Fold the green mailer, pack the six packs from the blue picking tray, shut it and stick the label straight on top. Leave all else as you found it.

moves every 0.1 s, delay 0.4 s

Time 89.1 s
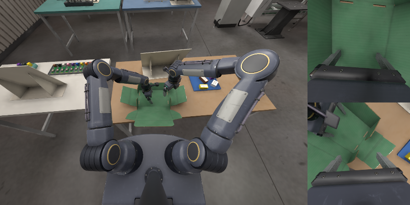C560 R531656362501599511571491570110e580557311 L496692371526597500501500400110e439581332 E500560

R502516494505466495500
R500521496504478496500
R500524498502489498500e501514512
R499516503
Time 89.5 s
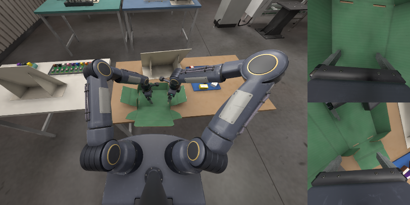C560 R533660357501598520527481594110e583556309 L496692371526597500501500400110e439581332 E500560

R500505508500499500500
R500498512
R500495515
R500495515
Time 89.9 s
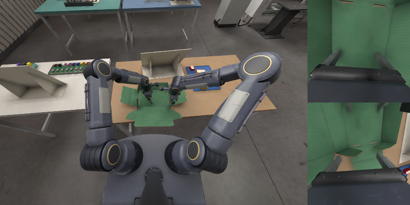C560 R533668356500597524499476597110e584559311 L496692371526597500501500400110e439581332 E500560

R500498515498501500500
R500506521488501499500
R499513527478500499475
R498514522480500500500
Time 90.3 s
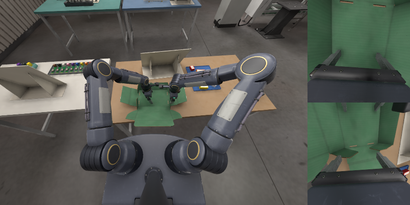C560 R533668361499597524498476597110e584561313 L496692371526597500501500400110e439581332 E500560

R498509509491500501460
R500506501499500500460
R501508499500500500470
R500506499
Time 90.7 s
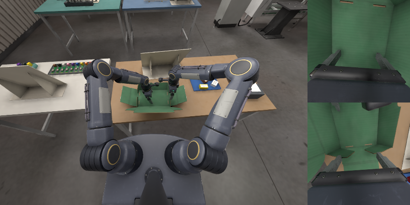C560 R533671370500600504499496600110e583570320 L496692371526597500501500400110e439581332 E500560

hold
hold
L499487500
L499467501
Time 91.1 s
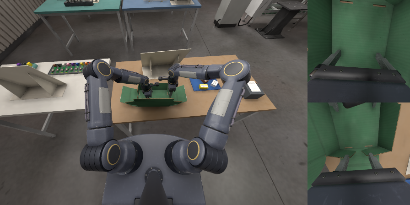C560 R533673372500600500499500600059e582576324 L496692371526597500501500400110e439581332 E500560

L501446503
L499441502499498500489
L491444501495489501500
L481452500490478502478
L467467500487470503500
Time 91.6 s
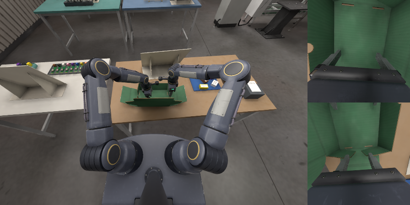C560 R533673371500600500499500600059e582576323 L495686371526597501501500400110e438577330 E500560

L456483499486468503487
L450494498485467503500
L449497498485467503489
L448500498485467503500
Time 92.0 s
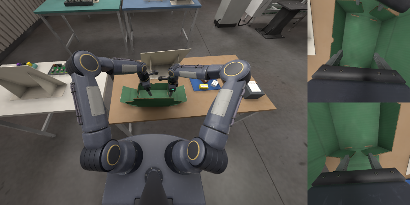C560 R533673371500600500499500600060e582576324 L492664372525597498517494402090e435564323 E500560

L448500498486467503489
L449500497486467503500
L450499497486468504490
L449499498485467504500
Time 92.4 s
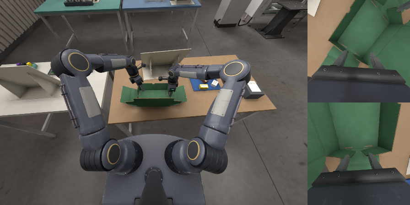C560 R533673371500600500499500600060e582576324 L473659372523597489560477423066e429561319 E500560

L451500498486469503488
L448502498488473502500
L449507499491480502487
L458524499495489502500
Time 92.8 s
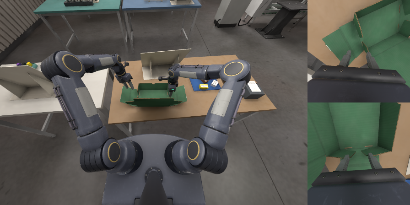C560 R533673371500600500499500600060e582576324 L452659371526595481588469465045e423562317 E500560

L471543499
L488555499
L502551499501500499505
L519526499501498492500
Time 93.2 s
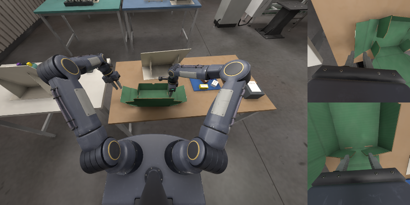C560 R533673371500600500499500600060e582576324 L431660371531592476595469506020e416567317 E500560

L531497499501496486520
L537477499501496486500
L539471499500497489522e498488493
L538472499500499494500e504486495
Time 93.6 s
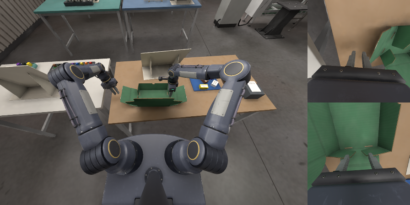C560 R533673371500600500499500600059e582576323 L424680371532592475595470510020e413579322 E500560

L538478498500500498506
L540482498
L537486499
L524492499
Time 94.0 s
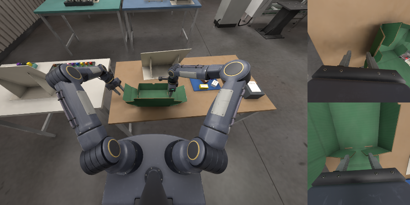C560 R533673371500600500499500600060e582576324 L438674371549585478587453514051e411578321 E500560

hold
hold
hold
hold
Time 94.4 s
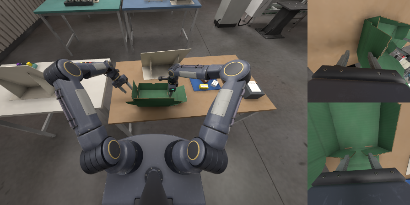C560 R533673371500600500499500600060e582576324 L453667371550584478586452514057e415572320 E500560

hold
hold
L501499499
hold
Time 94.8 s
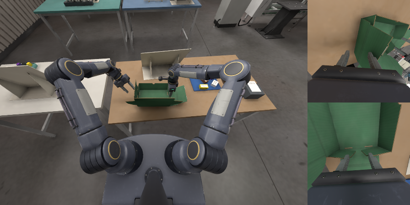C560 R533673371500600500499500600059e582576324 L455666371550584478586452514057e416571320 E500560

hold
R500505500
R500507500500500500491
R500509500
R501511500500500500480
R501513500
R501514499500500500473
R501510499500500500500
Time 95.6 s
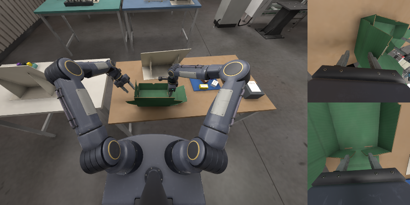C560 R533674372500600500499500600059e582576324 L455666371550584478586452514057e416571321 E500560

R501508499500500500491
R501509499
R500506499
R500506499
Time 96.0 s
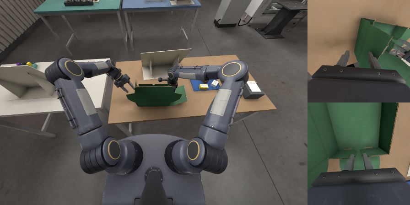C560 R533676372500600500499500600027e581577325 L455666371550584478586452514057e416571320 E500560

hold
hold
L514499500
L527500501500500500497
L531503502
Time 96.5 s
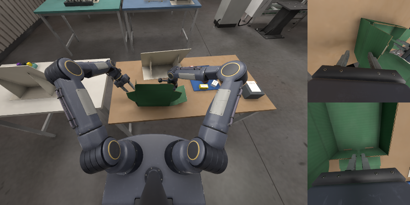C560 R533678372500600500499500600016e581578325 L455666371550584478586452514057e416571320 E500560

L526507501500500500495
L521512501
L518515500
L514520503
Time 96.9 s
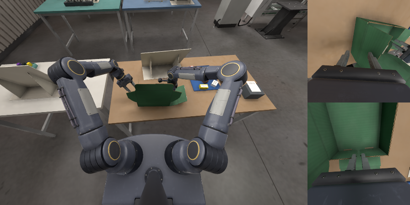C560 R533678372500600500499500600016e581578325 L462666371550584478587452514057e419571321 E500560

L511523505500501502495
R501502499 L507522503500504514500
R502500498 L503517500500507527500
R502499498 L502514498500509535500
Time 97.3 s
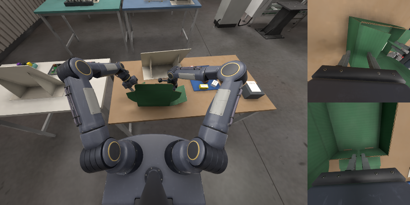C560 R533678372500600500499500600016e581578325 L470672372550584478587452514052e423574325 E500560

L500515497500509535496
L496516497500508530500
L493516497500506524500
L489514498500505520497
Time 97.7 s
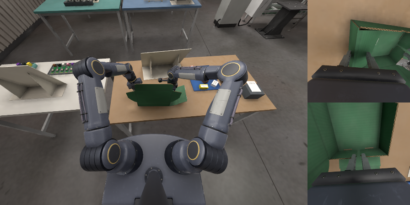C560 R533677372500600500499500600018e581578325 L472679372527593475596474508047e434576329 E500560

L488512498500505517488
L490508498500503511500
L492506498500501505490
L492506498
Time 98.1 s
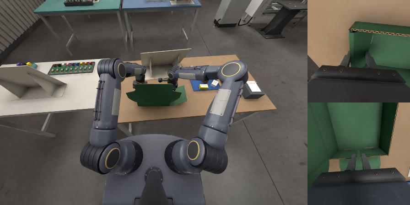C560 R533677371500600500499500600018e581578325 L470685372488596474599512498041e456577331 E500560

L492506498500501504490
hold
L494506498500500504490
L493506498500500504490
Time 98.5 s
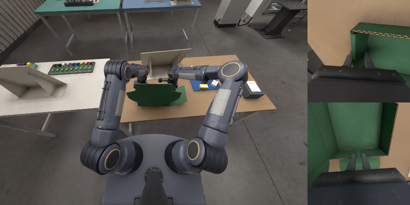C560 R533677372500600500499500600018e581578325 L468686373479594475598520495031e462579331 E500560

L494506497500500504490
hold
L495505497500501504500
L494505497500502507500
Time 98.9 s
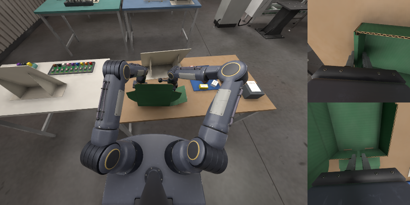C560 R533677372500600500499500600018e581578325 L467686373480595475598520495021e461579331 E500560

L493505497500503511500
L493505497499503513508
L493505497499503512500
L493505497499503511500
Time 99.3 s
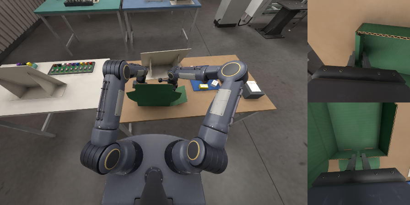C560 R533677372500600500499500600018e581578325 L467686373479594475598521495018e461579331 E500560

hold
hold
hold
hold
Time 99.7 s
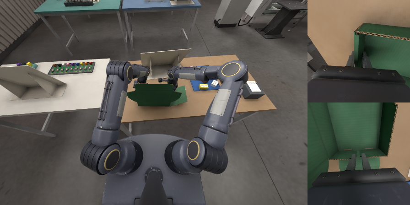C560 R533677372500600500499500600018e581578325 L467686373472593476596528494021e464580331 E500560

hold
L494505497499502506510
hold
hold
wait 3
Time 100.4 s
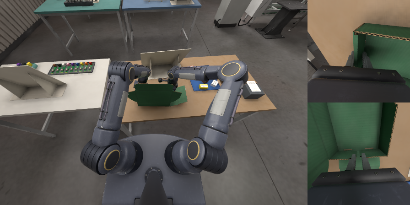C560 R533677372500600500499500600018e581578325 L466686373470592476595530494022e466580331 E500560

hold
hold
L501499499500499497496
L503499499500498492500
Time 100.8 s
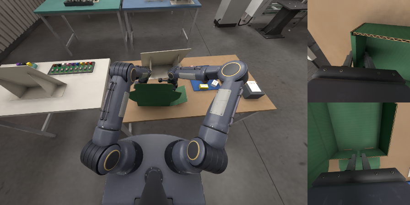C560 R533677371500600500499500600018e581578324 L465687372466591475594533492033e467581331 E500560

R500489500e503499499 L503499499500496486489
R501469503e504490494 L503498499500495483500
R508457505499505500500 L503496499501495482484
R519458504496513500500 L504495499501496482500
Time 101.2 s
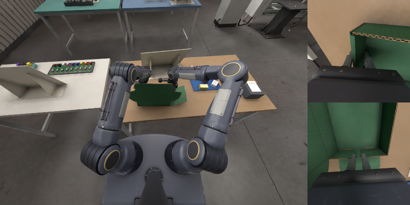C560 R533677371500600500499500600018e581578324 L465687372466591475594533492032e467581331 E500560

R529471502493523500500 L503496499500497486492
R532485500491530501500 L501498499500498493493
R534494498490535501500 L499499499
R534498498490537501500
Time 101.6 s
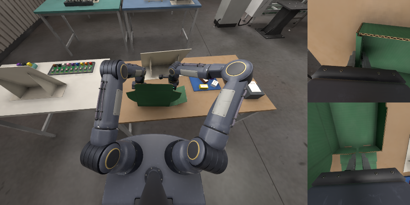C560 R534668372500600500501500600018e583574322 L467687372488596474599512498016e456578331 E500560

R533499498490536501500e512509498
R532499499489536501500e512511499
R532499499489536501500e512511499
R532499499490536500500
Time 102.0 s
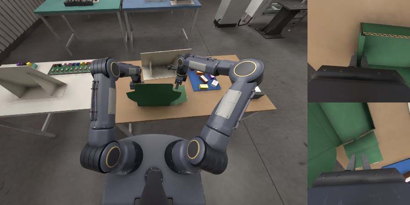C560 R547660373496599489540512591018e587571318 L467686372501597474600500501009e449577331 E500560

R533501499490537500500
R531504499490536501500
R528516500491532501500
R521531500493525501500
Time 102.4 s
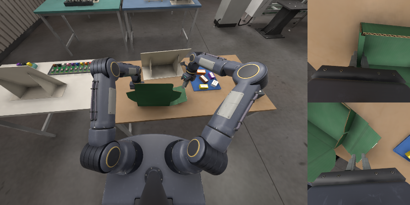C560 R560659373486597478579524557018e592574316 L467686372500597474600500501009e449577331 E500560

R511545500495515500503
R503555499498507500500
R496545499
R497523499
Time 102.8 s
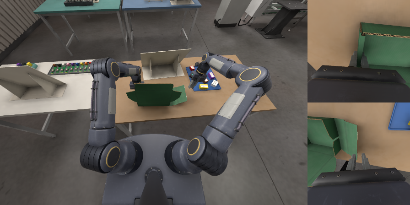C560 R573662373473593475595530507018e597578315 L467686372500597474600500501009e449577331 E500560

hold
hold
L500499499
hold
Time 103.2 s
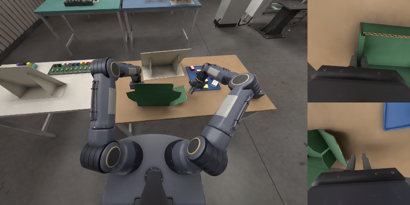C560 R576682373469592475595530493021e598589319 L467686372500597474600500501009e449577331 E500560

hold
hold
R499499498
L499499499
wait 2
R484491499500502507504e506506498 L499499499
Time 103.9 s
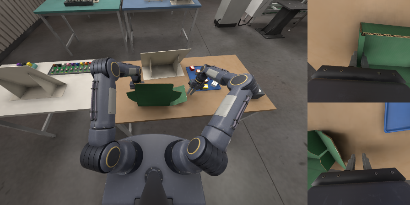C560 R576683373469592475595530493021e598590319 L467686372500597474600500501009e449577331 E500560

R469483500500504514519e508506496
R461475499500504515500
R462471498500503511531
R461471497500501507500
R462476497500500503517
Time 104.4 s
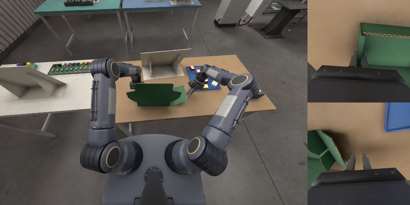C560 R574682373466591475594533492021e599590319 L467686372500597474600500501009e449577331 E500560

R461482497
R460486498
R463492498
R466497499500500500497
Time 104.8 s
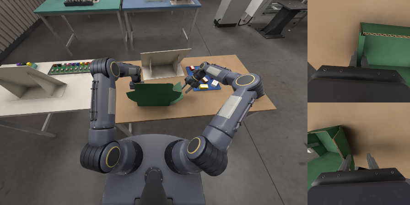C560 R558672373451584477587548488052e600587317 L467686372500597474600500501009e449577331 E500560

R471503499
R475507499500500500494
R479511498
R483515499500500501494
